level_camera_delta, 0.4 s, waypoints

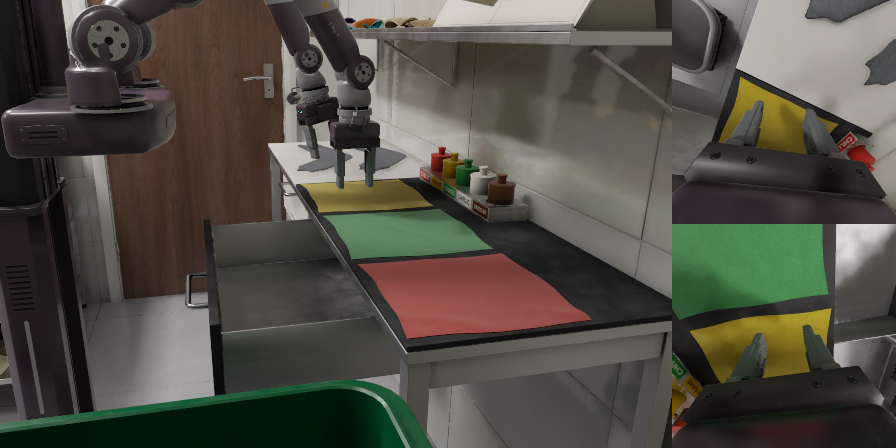R 40 296 1200, 1 100 0, -98 1 -22, 52. L -24 275 1433, 19 98 3, 83 -17 53, 56. Base. Camera 1208, 0 31 95, 100 0 0

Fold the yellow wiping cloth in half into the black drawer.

R541527508500500499500 L550543483501535519497 B500500500
